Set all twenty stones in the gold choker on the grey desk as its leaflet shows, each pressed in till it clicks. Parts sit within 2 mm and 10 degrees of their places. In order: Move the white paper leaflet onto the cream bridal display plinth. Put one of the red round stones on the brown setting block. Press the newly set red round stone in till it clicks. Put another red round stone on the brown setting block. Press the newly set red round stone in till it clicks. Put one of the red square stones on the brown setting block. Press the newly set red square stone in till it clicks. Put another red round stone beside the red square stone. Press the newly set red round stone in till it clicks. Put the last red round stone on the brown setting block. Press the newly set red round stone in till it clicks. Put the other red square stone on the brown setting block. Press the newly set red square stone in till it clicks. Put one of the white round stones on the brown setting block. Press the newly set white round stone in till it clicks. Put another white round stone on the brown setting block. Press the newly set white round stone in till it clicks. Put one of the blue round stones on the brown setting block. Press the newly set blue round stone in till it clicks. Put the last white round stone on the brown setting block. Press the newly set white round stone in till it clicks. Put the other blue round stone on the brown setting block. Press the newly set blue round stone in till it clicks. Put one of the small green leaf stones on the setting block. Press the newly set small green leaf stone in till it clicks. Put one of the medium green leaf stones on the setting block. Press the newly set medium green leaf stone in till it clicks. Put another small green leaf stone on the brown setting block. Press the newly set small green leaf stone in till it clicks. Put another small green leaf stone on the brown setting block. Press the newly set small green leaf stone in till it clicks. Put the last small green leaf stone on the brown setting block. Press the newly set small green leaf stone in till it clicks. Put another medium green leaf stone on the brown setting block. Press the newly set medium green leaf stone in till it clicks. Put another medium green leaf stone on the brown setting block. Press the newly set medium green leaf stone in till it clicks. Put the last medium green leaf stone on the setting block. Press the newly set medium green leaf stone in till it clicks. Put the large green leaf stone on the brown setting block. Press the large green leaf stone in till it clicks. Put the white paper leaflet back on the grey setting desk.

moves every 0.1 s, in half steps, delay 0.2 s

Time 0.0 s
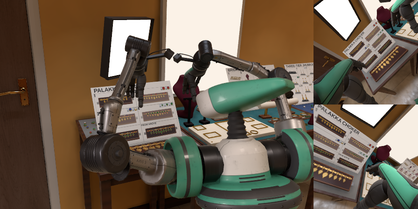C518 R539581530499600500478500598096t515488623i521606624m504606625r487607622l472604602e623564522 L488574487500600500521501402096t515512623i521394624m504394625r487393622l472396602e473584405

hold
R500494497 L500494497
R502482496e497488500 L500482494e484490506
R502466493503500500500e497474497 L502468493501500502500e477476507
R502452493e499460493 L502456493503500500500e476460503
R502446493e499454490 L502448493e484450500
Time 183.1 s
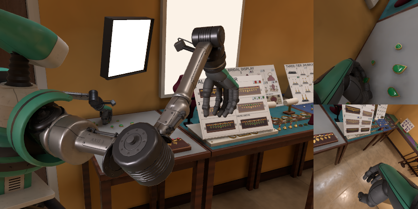C518 R544567438487598488570518569036t515521624i521572625m504572625r488573622l473575609e499565369 L437653621503600507469508405006t517470606i518441608m506457574r490459566l479461559e350589562

L501498502t501496498i501504497m500500497r500500497l500500497
L500488500l501500497
L502476499500502500500i501505498m500500497r500500497
L507470487501504502500m500500497r500500497l501499498
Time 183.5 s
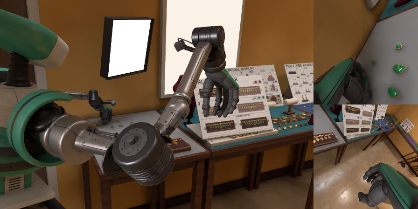C518 R544567438487598488570518569036t515521624i521572625m504572625r488573622l473575609e499565369 L437653622503600507469508405005t518469606i518441608m506457572r490459564l479461557e350589562

L518474471500508500500t499497498m500500497l500500498
L531486445500514500500m500500497r500500497l500500498
L545494422500520500500m500500497l500500498e507496502
L556500403500526500500m500500497r500499497l500499498
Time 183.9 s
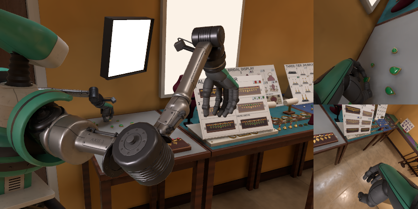C518 R544566438487598488570518569036t515521624i521572625m504572625r488573622l473575609e499565369 L441648616503600507464508407005t518468606i519440608m506457568r490460560l479460555e349588562

L560500395498528501500
L562502391498530501500m500499498r500499498l500499498
L562500391500530500500
L564496390500528500500e538508500
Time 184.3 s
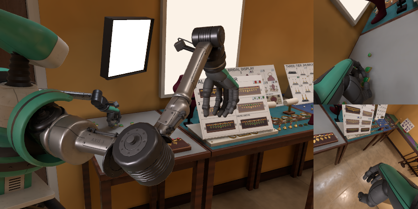C518 R544567438487598488570518569036t515521624i521572625m504572625r488573622l473575609e499565369 L452647598503600507449508414004t518468606i519440608m506457565r490459558l479459553e352589562

L564492390500528500500m500499499r499499499l500499499e546504500
L565482391500530500500e550502499
L562476391498530501500e553504497
L562474391498528501500e559504494
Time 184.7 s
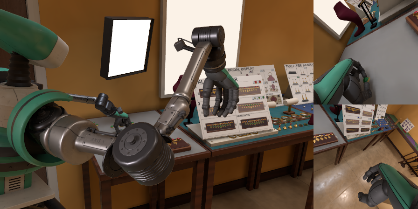C518 R544566438488598488570518569036t515521624i521572625m504572625r488573622l473575609e499565369 L468646573505600506430508429005t518468606i519440608m506455563r490458556l478458551e362591563

L563478392499528498500e564504491
L562488391499530498500e567506486
L563496392499530498500e569510481
L558502399500528500500e568510477
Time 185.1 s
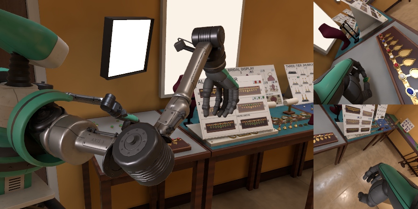C518 R544567438488598488570518569036t515521624i521572625m504572625r488573622l473575609e499565369 L481641551506600505417508444005t518468606i519440608m506455563r490458556l478458551e375592561

L553506408500524500500e562510475
L538504432500518500500e547506479
L522504457499510498500
L511502481499504498500
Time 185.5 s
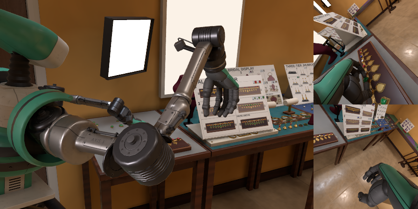C518 R544566438488598488570518569036t515521624i521572625m504572625r488573622l473575609e499565369 L493642532506600504409507460005t518468606i519440608m506455563r490458556l478458551e388594557

L504500495
hold
hold
L498506501500502500500
L498512501
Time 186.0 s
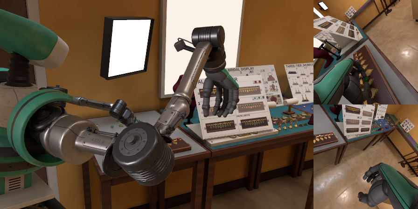C518 R544567438487598488570518569036t515521624i521572625m504572625r488573622l473575609e499565369 L494643530507600503408508461005t518468606i519440608m506455563r490458556l478458551e390594556

L498514501
L500510500
hold
hold
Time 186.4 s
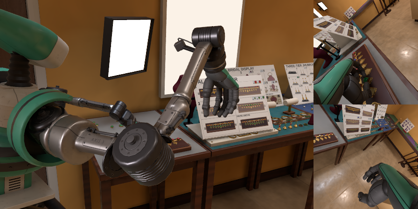C518 R544567438487598488570518569036t515521624i521572625m504572625r488573622l473575609e499565369 L494645530507600503408508462005t518468606i519440608m506455563r490458556l478458551e389595556

hold
Lt500499499i500503498
L498498501500498500500t499500500i500501500
Lt500501500i500499500
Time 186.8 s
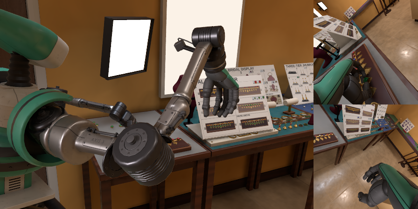C518 R544567438487598488570518569036t515521624i521572625m504572625r488573622l473575609e499565369 L494645530507600503408508462005t518468606i519440608m506455563r490458556l478458551e389595556

L500496500t500502500i500498500
L500492500t500503500i500497500
L500488500t500503500i500497500
L500486500t500503500i500496500m500501503r500501502l500501501
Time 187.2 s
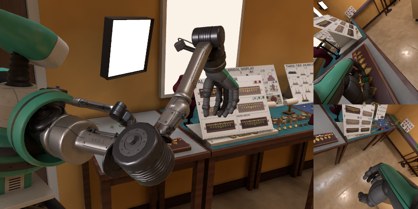C518 R544567438487598488570518569036t515521624i521572625m504572625r488573622l473575609e499565369 L494645530507600503408508461008t518469607i518438609m506455563r490458556l478458551e389595556

L500488500t500501500i499497499m500501507r501503503l501503503
L499492498m500502507r500501506l500501504
Lm500500506r500501504l500501503
Lm500500504r500500503l500499504
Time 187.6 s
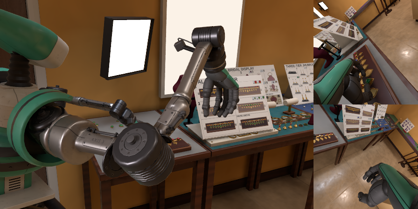C518 R544567438487598488570518569036t515521624i521572625m504572625r488573622l473575609e499565369 L494642530507600503408508461012t518472607i518434608m506456568r490460558l478460553e390594556

Lm500500503r500500502l501501504
Lt500497500i500503500m500500503r500500504l501501504
L500500500t500495500i500505500
L500500500500502500500
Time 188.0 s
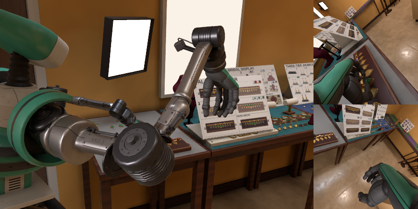C518 R544567438487598488570518569036t515521624i521572625m504572625r488573622l473575609e499565369 L494642530507600503408508461011t518472607i518434608m506457574r490460564l479461558e390594556

Li501505500
L501502502i501505500
Lt500499500i501505500
Lt500498500i500505500
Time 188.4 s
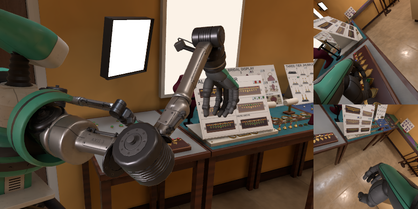C518 R544567438487598488570518569036t515521624i521572625m504572625r488573622l473575609e499565369 L494642530507600503408508462004t518467607i518439608m506457575r490460566l479461559e389594556

Lt500497500i500505500
L502502499t500497500i500505500
L500508500t500497500i501504500
L500514500t500497500
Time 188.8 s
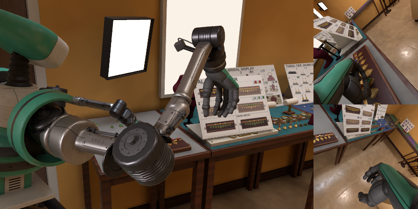C518 R544567438487598488570518569036t515521624i521572625m504572625r488573622l473575609e499565369 L494643530507600503408508462000t518465607i519445608m506457575r490460566l479461559e390594556

L500518500t500497500
L497522500t500497500i500501500
L497526500t500497501
L498528501
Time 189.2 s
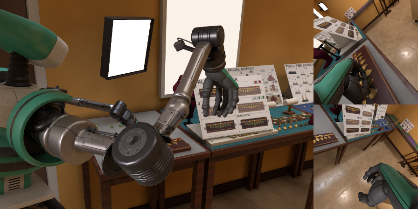C518 R544566438488598488570517569036t515521624i521572625m504572625r488573622l473575609e499565369 L495644530508600503408509462000t517461605i520449607m506457575r490460566l479461559e390595556

L498528501
L500526503
L500514503
L500502503
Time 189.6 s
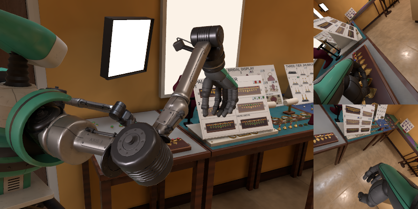C518 R544566437488598488570517569036t515521624i521572625m504572625r488573622l473575609e499565369 L494644530509600503408509462000t517460605i520448606m506456575r490460566l479461559e389596556

L500500503t501498501
Lt501501500e501492502
Lt501494496i501507496m500500498r500499499l500500499
Lt502487492i502513491m500500497r500500497l500500497
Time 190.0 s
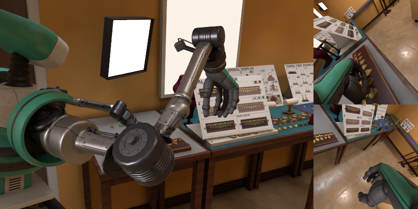C518 R544567438487598488570518569036t515521624i521572625m504572625r488573622l473575609e499565369 L494644530507600503408508462000t517460606i519448608m506456575r490460566l479461559e390596556

Lt502484490i503514489r500500498l501500498
L500494500t502491495i502507494
L497488502t500503499i499494499m500500501r500500502l500500501
L489482511500496500500t500512501i498485501m500500502l500500502
